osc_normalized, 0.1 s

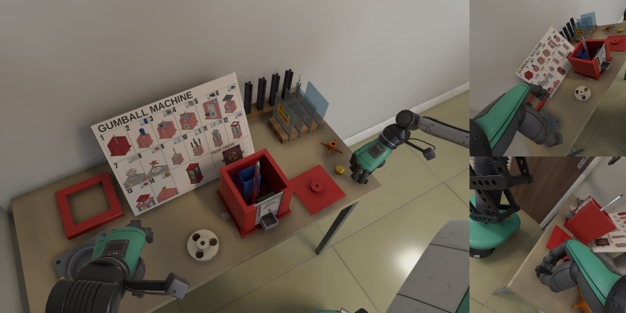R 446 -367 29, -1 2 -100, -4 100 2, 8, tips 15 31 124, 24 54 126, 6 55 126, -10 40 65, -21 39 59. L 428 301 317, -1 2 -100, -90 44 2, 81, tips 15 1 124, 24 -95 126, 6 -95 125, -10 -40 66, -22 -39 59. Base. Camera 198 247 925, 48 -29 -83, -50 -86 1

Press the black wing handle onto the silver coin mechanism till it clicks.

[-0.007, 0.020, 0.067, -0.008, -0.023, 0.021, 1.00, 0.006, 0.027, -0.016, -0.004, -0.015, -0.006, -0.002, -0.012, -0.008, 0.000, 0.000, 0.000, 0.000, 0.000, 0.000, 0.000, 0.000, 0.000, 0.000, 0.000, 0.000, -0.69, 0.000, 0.000, 0.000, 0.000, 0.000, 0.000, 0.000, 0.000, 0.000, 0.000, 0.000, 0.000, 0.000, 0.000, 0.000, 0.000, 0.000, 0.000]
